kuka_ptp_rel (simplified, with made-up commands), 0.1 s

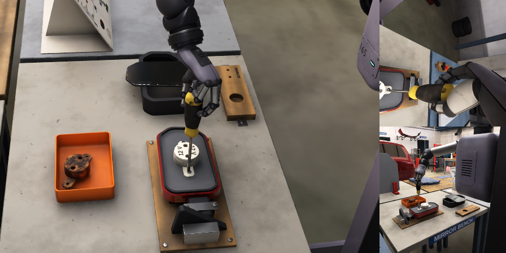R joints 109 36 65 96 143 56 81, 456 14 231, 25 19 -95, -66 75 -2, 25, tips 9 17 104, 20 54 105, 5 56 104, -8 36 47. Torso joints 810. Base. Camera 665 870 969, -17 -73 -67, -98 18 6

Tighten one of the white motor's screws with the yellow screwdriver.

PTP_REL {A1 -1.62, A2 -1.06, A3 2.15, A4 -2.96, A5 1.27, A6 5.47, A7 -5.51}
GRIP(10.2)
